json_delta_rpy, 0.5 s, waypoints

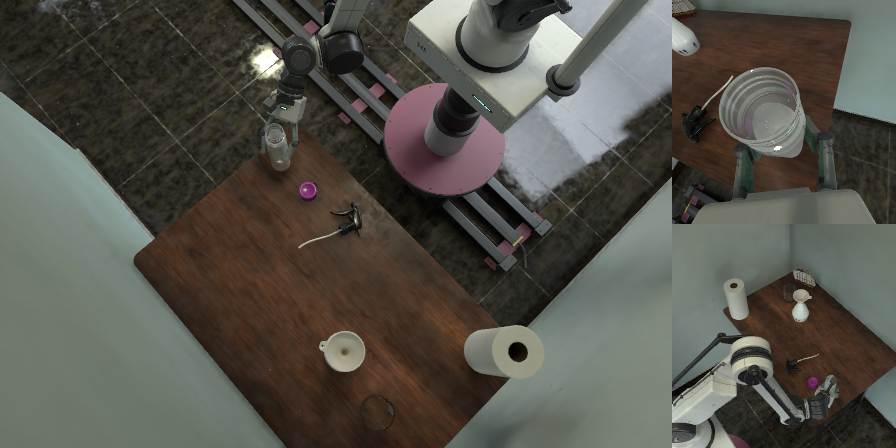R 638 -163 109, 65 32 -69, 45 -89 0, 48. Camera 864 295 1287, -17 -18 -97, -74 68 1

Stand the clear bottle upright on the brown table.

{"arm": {"position": {"x": -1.4, "y": -1.5, "z": -11.0}, "rotation": {"roll": -0.1, "pitch": 0.3, "yaw": 0.0}, "grip": 0.34}}
